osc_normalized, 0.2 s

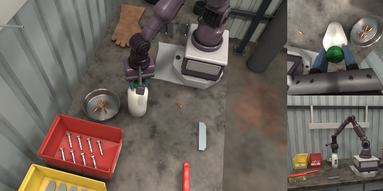R 220 295 191, 0 0 -100, 89 46 0, 40. Camera 116 777 839, 9 -55 -83, -97 -23 5

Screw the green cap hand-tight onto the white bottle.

[0.001, 0.002, -0.008, 0.000, 0.000, -0.368, 0.36]
